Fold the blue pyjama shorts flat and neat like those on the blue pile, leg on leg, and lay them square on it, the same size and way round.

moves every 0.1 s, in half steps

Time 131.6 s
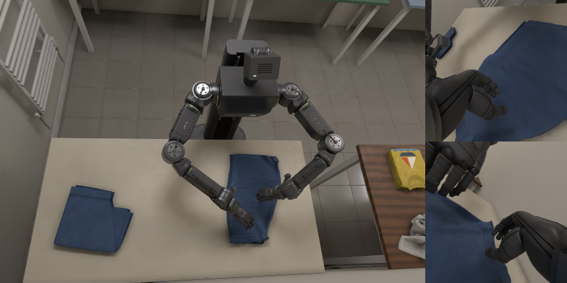C565 R578841304526594477579465449033t512516604i517562605m503560605r490563603l476563592e489791368 L605841334523597496596476488031t512482605i518439606m504438605r489439602l477438592e669785382

R473480498507516504500m500515500 L512480474499468506500t500515500i500486500m500486500r500486500l500485500
R472478496507518504500m500510500l501508499 L512480472498466507500r500491500
R470478495507520504500l501503499 L511480469498464507500
R469478493510520506500 L510480467498462509500
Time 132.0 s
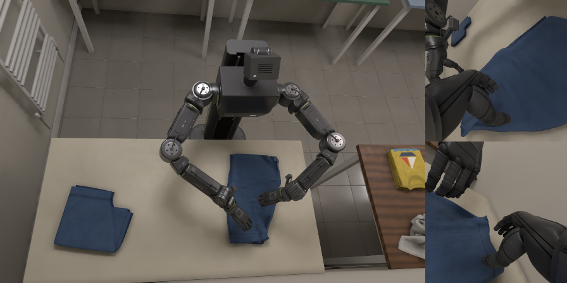C565 R573838303522595478574470440054t512506604i517573605m503572605r490573603l477574592e487789369 L607838329520598500598480508054t512494605i518428606m504427605r489427602l476425592e670784383

R471480491510522506500l500501500 L510480465498460509500
R473484490510522506500 L509484461498458509500e500492500
R477486489510524506500 L507486459498456509500e497488497
R478486487510524508500e509480494 L502488458498454509500e493492498
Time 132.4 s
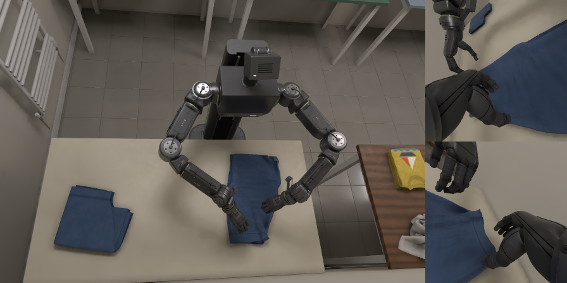C565 R569835301517597481568475431055t512505604i517573605m503572605r490573603l477575592e486787369 L608835324515599503595485528055t512495605i518427606m504427605r489427602l476425592e671783384

R482490486512524507500 L500490459498454509500e492494494
R486492483512524505500 L496492458498454509500
R489496482512522505500 L493496456498456509500
R493498481511520503500 L489500455498456509500
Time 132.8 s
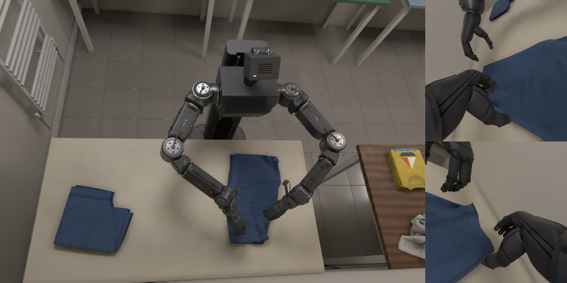C565 R566834298510599487557483420055t512505604i517573605m503572605r490573603l477575592e488784368 L607834315508599506583490555055t512495605i518427606m504427605r489427602l476425592e670782383

R495500481511520502500 L487502454496458507500
R497504480509518502500 L486504452496458507500
R495506481509518502500 L486506452496460507500
R497508480509516502500 L486508452498462507500
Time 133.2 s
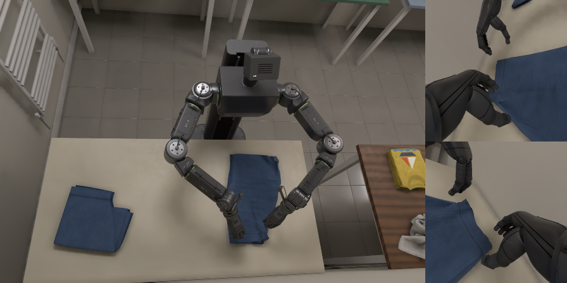C565 R566835295509599491550488414055t512505604i517573605m503572605r490573603l477575592e492784366 L605835308503600506570493571055t512495605i518427606m504427605r489427602l476425592e666782380

R497510480511516502500 L486510452498462507500
R499512480510516500500 L486510452498464507500
R500514482508516500500 L487512454495466505500
R502514483508514500500 L488514458495468505500
